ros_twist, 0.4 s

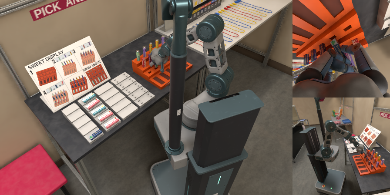R 553 44 954, 64 14 -76, 61 51 61, 0, tips 0 23 127, 13 0 158, 0 -18 94, -24 0 161. Base. Camera -615 425 1875, 68 -18 -71, -31 -95 -6

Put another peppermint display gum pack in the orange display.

twist: {linear: {x: -0.002, y: 0.000, z: -0.009}, angular: {x: 0.00, y: 0.00, z: 0.00}}
gripper: {position: 0.000}
thumb: {thumb_x: 0.000, thumb_y: 0.000, thumb_z: 0.000}
index: {index_x: 0.000, index_y: 0.000, index_z: 0.000}
middle: {middle_x: 0.000, middle_y: 0.000, middle_z: 0.000}
ring: {ring_x: 0.000, ring_y: 0.000, ring_z: 0.000}
cmd_vel: {linear: {x: 0.000, y: 0.000}, angular: {z: 0.000}}
